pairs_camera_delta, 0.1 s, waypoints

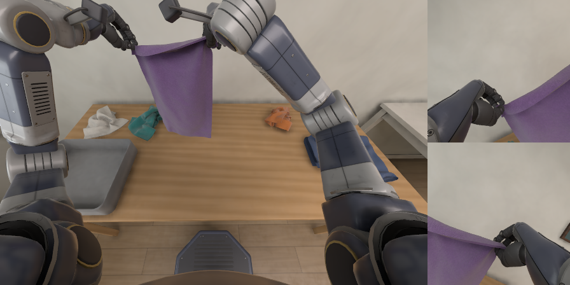R -12 -276 406, -19 6 98, 4 -100 6, 0, tips 16 51 120, 27 57 126, 4 54 124, -13 50 122, -28 52 110. L -238 -276 408, 19 6 98, 3 100 -7, 0, tips 17 -47 121, 22 -61 127, 4 -57 126, -13 -49 122, -28 -51 109. Base. Head 0 52. Camera 1445, 0 -62 -79

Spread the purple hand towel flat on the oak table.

R: position x=+0 y=+8 z=+10 rotation rx=-0.3 ry=-0.3 rz=-0.1 thumb thumb_x=+4 thumb_y=+22 thumb_z=-14 index index_x=-8 index_y=-20 index_z=-9 middle middle_x=+1 middle_y=-9 middle_z=-4 little little_x=+0 little_y=+2 little_z=+0 | L: position x=+0 y=+8 z=+10 rotation rx=+0.0 ry=+0.5 rz=+0.0 thumb thumb_x=+3 thumb_y=-26 thumb_z=-16 index index_x=-2 index_y=+26 index_z=-11 middle middle_x=+1 middle_y=+12 middle_z=-6 ring ring_x=+0 ring_y=+0 ring_z=+0 little little_x=+0 little_y=+0 little_z=+0 | base forward=+0 left=+1 turn_left=+0.0 | head pan=+0.1 tilt=+0.0
